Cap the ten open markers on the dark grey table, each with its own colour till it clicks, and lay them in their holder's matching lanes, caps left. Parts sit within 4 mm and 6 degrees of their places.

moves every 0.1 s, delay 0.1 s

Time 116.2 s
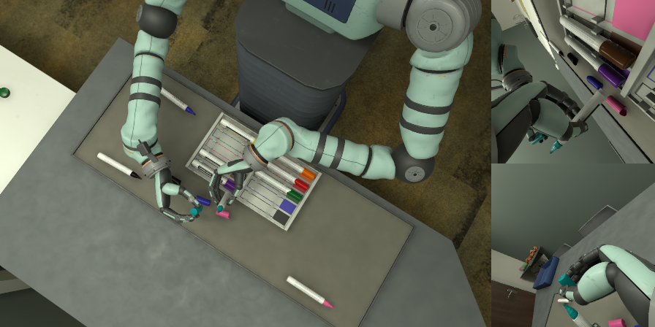C579 R476728270591487460466532412011t513527604i517551605m504551605e453727381 L491749277480542411596491475011t514473605i518449605m504450606e593722295

L489507501496504499500
L497502500
R501498501 L500500500500501500500
hold
hold
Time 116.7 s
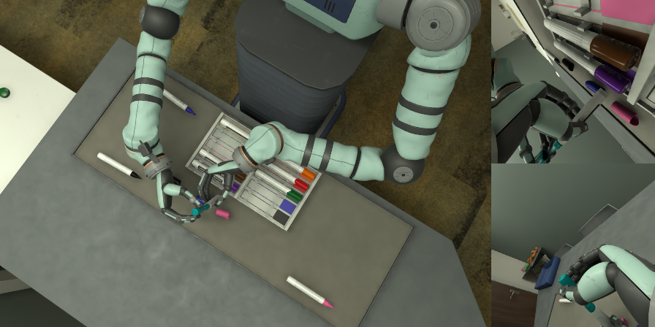C579 R477728270591485460466532411011t513527604i517551605m504551605e455727381 L484752277474532409593484468011t514473605i518449605m504450606e587722294

hold
hold
R501498501 L502499501
hold
R501498500 Lt499488496m500506497
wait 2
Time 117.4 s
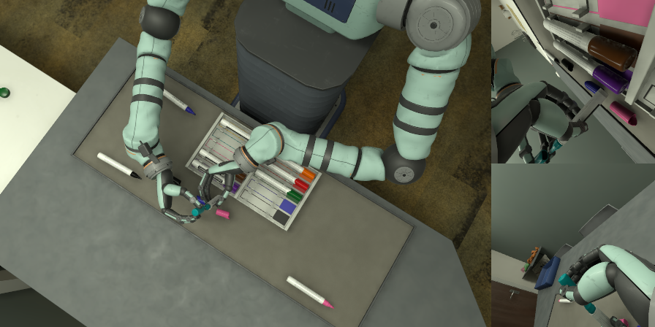C579 R477728269591485460466532411011t513527604i517551605m504551605e455727381 L485752277474532409593484468011t513473605i518449605m504450606e588722294

R504501501500499505500 L501501501
R507505502500497509500 L502504502
R507509503500497507500 L502504503
R505512505t500512496i500493498m500495498 L501503503
R504514506
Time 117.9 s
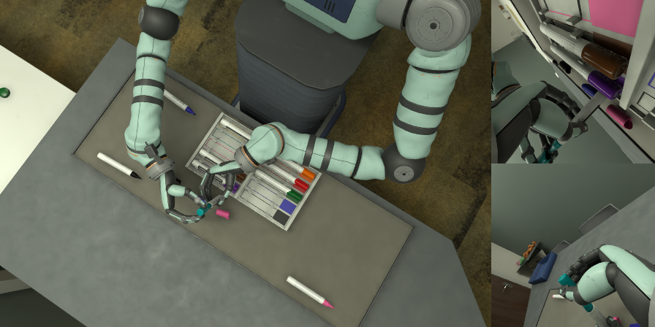C579 R479732270593494463466529410011t513527604i517551605m503551605e454727380 L485754278474532409593484468011t513473605i518449605m503450606e588722295

R504514506
R503512505
R503508504
R502504503
hold
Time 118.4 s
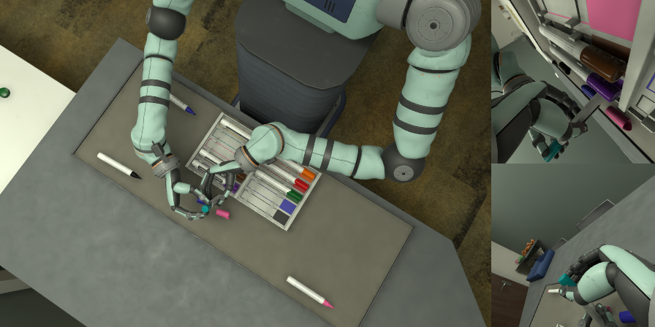C579 R481739272593493463466529410011t512527604i517552605m503551605e458730382 L485754278474532409593484468011t513473605i518449605m503450606e588723295

hold
hold
R501499501t500506499i500496499m500497499
Rt501500500i500499500m500499500
R501500502t500499500i500501500m500501500
R500499501501500501500t500499500i500502500m500502500
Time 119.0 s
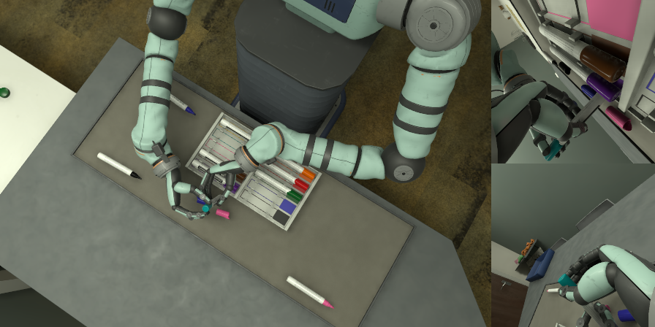C579 R481739272593494463467529410012t512527604i518552605m503551605e458730382 L485754278474532409593484468011t513473605i518450605m503450605e588723295

R499493499504498504500t500499500i500503500m500503500
R499486497508496507500t500498500i500503500m500503500
R497483495510495508500t500493500i500507500m500508500 Lt501487496
R496485493510495509500
R496491490508496507500
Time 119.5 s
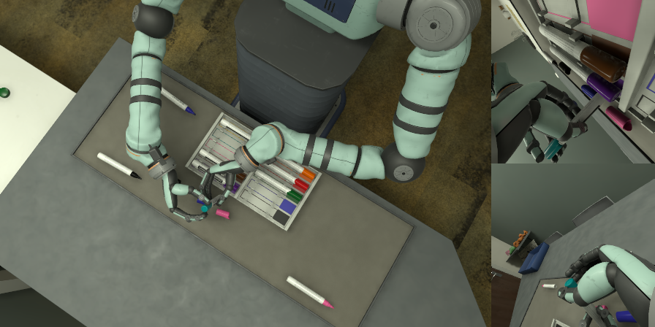C579 R480736271594505468468536412020t513523605i518556605m503556605e450723380 L485754278474532409593484468011t513473605i518450605m503450605e588723295

R496497489505498505500
R498502491
R499505495
R500506499
R502506502
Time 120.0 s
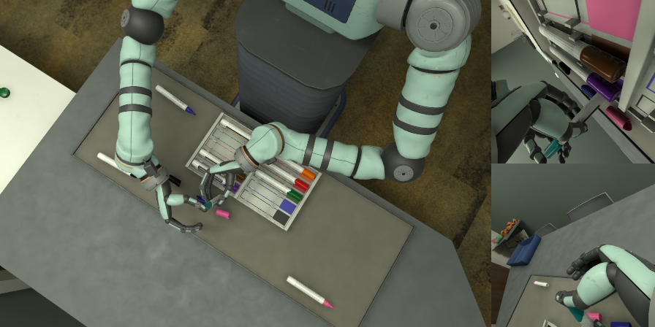C579 R478736266595515472469541414030t513518605i518561605m503561605e448717373 L485754278474532409593484468011t513473605i518449605m503450605e588723295

R503509503
R503512504
R502511504t495500500
R501508503t491501500
Rt489501500
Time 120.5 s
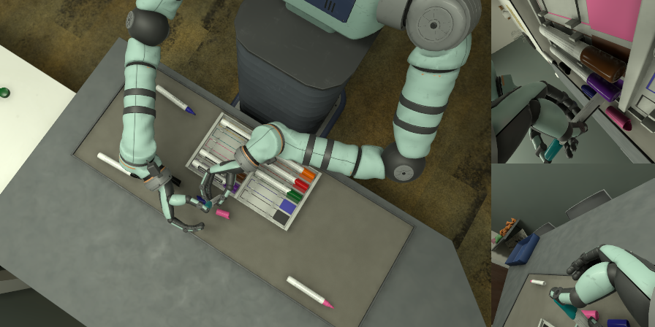C579 R479740267595514472468541414032t524516605i518561605m503561605e450719373 L485754278474532409593484468011t513473605i518450605m503450605e588723295

Rt486502500
R502503502t484503499
Rt482504499
Rt480504499
Rt479505499
R501500501t477506498
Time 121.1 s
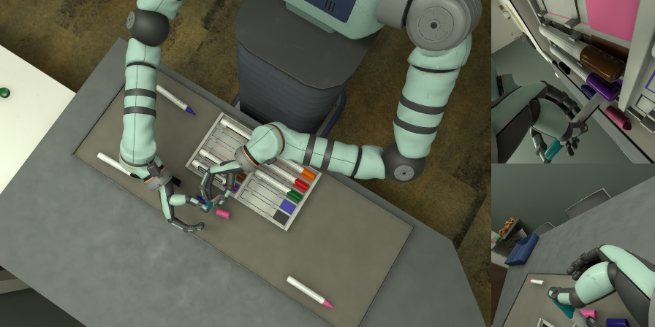C579 R479741267595514472468541415033t525516604i518561605m503561605e450719373 L485754278474532409593484468011t513473605i518450605m503450605e588723295

R498488497t475506498
R495475495t475507497
R490472506t479507496
R485475521498500502500t494503498 L502497501501500500500
R482484537497500507500t510497502 L502493502505500499500
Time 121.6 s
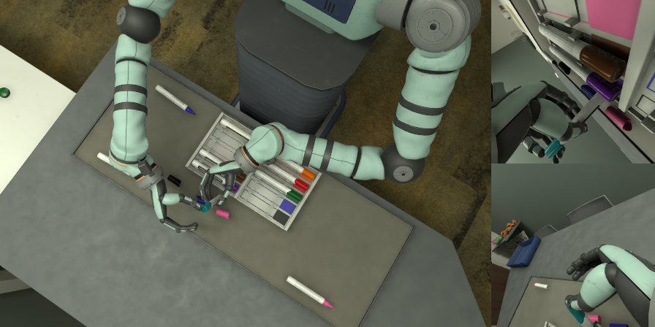C579 R476733266595515472468541415026t499522602i518561605m503561605e446715373 L485754278474532409593484468011t513473605i518450605m503450605e588723295

R481491549497500511500t515495503 L501487504511501497500
R483498555498500512500t513496503 L502481510523499497500
R485504556498500513500 L505478517535495497500e497482485
R487508555499500515500t503499500 L506481523544488496500e491485488
R489510554501501517500 L506487527548480493500e484493495
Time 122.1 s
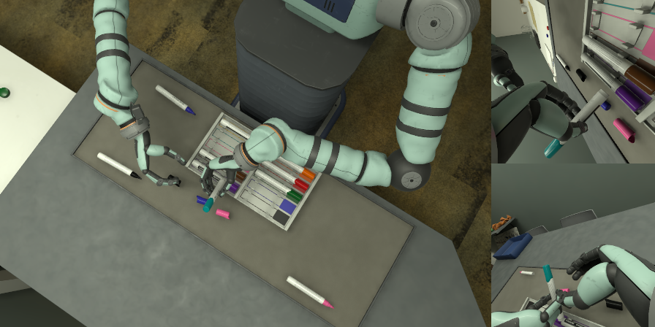C579 R465731294588535469458529414030t512518605i518561605m503561605e432715399 L487748284481569430594494468011t513473605i518450605m503450605e588717290

R490511554503501520500 L506493529542473490500e475501503
R491513554506500524500 L506496530532468488500e471504508
R492515554509500528500 L506501531520465490500
R493516553512501531500 L507505532510463493500
R495518551514501533500 L509508531503462500500
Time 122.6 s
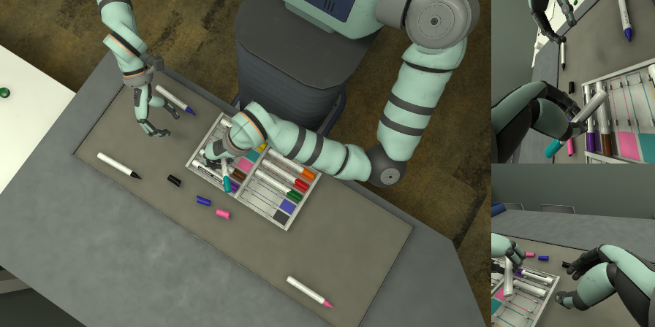C579 R459740324563573473446516417030t513518604i518561605m503561605e426706425 L491747302518597483597486519011t513473605i518450605m503450605e576717292

R496520548515500535500 L510510529500462507500
R497522541515499535500 L509513524501463512500
R498521533514499532500 L508515519503466514500
R499516521510499523500 L506512511502475512500
R501511511507500514500 L503508505501486509500e508508509
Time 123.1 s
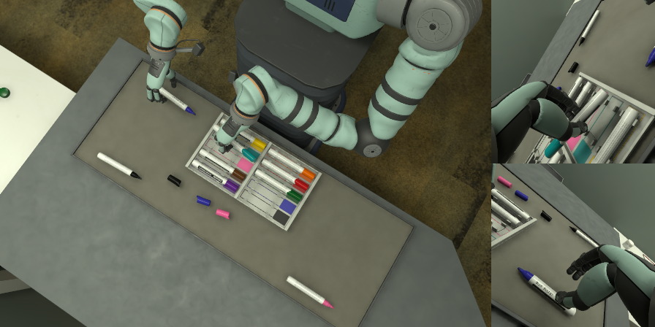C579 R455752346513599494440503420030t513518604i518561605m503561605e427706433 L495754315510600498569495572011t513473605i518450605m503450605e575732311

R501506504504500507500 L501504502500494505500
L501501500
hold
hold
hold
hold
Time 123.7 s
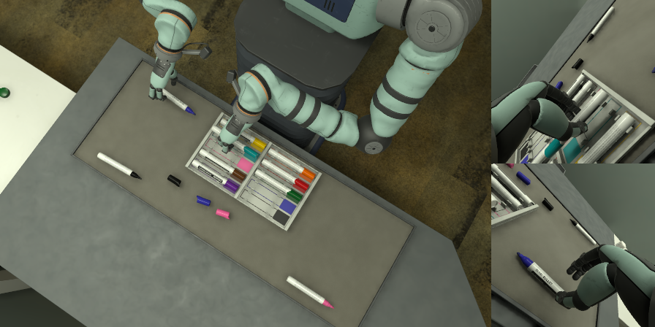C579 R455755349500600500440500420030t513518604i518561605m503561605e429710431 L495756316501600499559500580011t513473605i518450605m503450605e577735313

R502499500 L502499500
hold
R502499500
L502498500
hold
Lt502487496i499507498
L501502500
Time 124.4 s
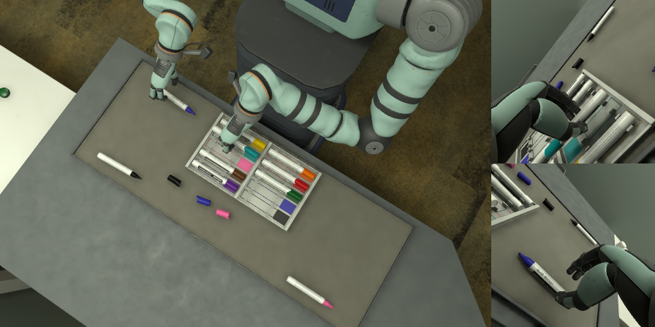C579 R455755349500600500440500420030t513518604i518561605m503561605e429710431 L495756316502600499559500580011t513473605i518450605m503450605e577735313

L501507500500499500500
L502511501500498500500
L502513501500498500500
L501511501
L501507500
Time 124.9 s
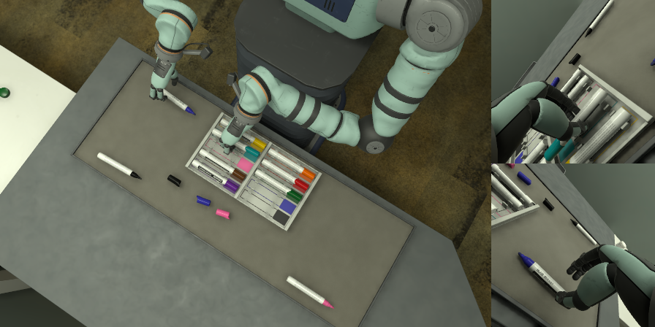C579 R455755349500600500440500420030t513518604i518561605m503561605e429710431 L496761316502600499558500582011t514473605i517449605m503450605e578735313

L501503500
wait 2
Lt500490497i500505498m501504498
Lt500497499i500502499m500501499
Lt500501500i500499500m500499500
Lt500501500i500499500
Lt500502500i500498500m500498500
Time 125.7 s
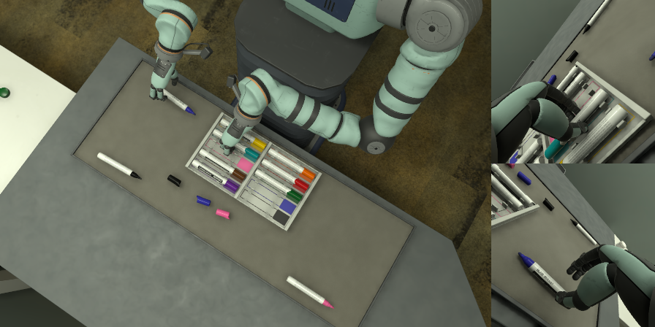C579 R455755349500600500440500420030t513518604i518561605m503561605e429710431 L496764316502600499558500582012t513474605i517449605m504450605e579735313

Lt500502500i500497500m500497500
Lt500502500
Li500499500m500497500
L502498500
L502495500i500499501
